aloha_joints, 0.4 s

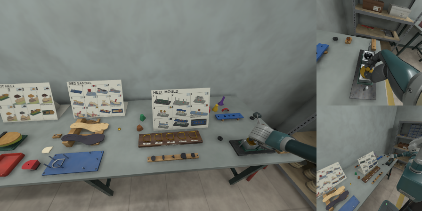R joints 93 88 -122 98 -143 66 -34, 433 -603 96, 41 -10 -91, -25 -97 -1, 9, tips 15 32 124, 24 56 126, 6 57 125, -10 43 56, -22 42 51. Torso joints 736. Base. Camera 136 -12 666, 75 -5 -66, -7 -100 0
[1.620, 1.543, -2.135, 1.704, -2.493, 1.154, -0.592, 0.09, 0.015, 0.032, 0.124, 0.024, 0.056, 0.126, 0.006, 0.057, 0.125, -0.010, 0.043, 0.056, -0.022, 0.042, 0.051, 0.736, 0.000, 0.000, 0.000]

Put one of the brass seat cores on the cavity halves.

[1.633, 1.558, -2.117, 1.718, -2.486, 1.174, -0.618, 0.21, 0.014, 0.026, 0.124, 0.024, 0.064, 0.126, 0.006, 0.065, 0.125, -0.010, 0.042, 0.057, -0.022, 0.041, 0.052, 0.736, 0.000, 0.000, 0.000]
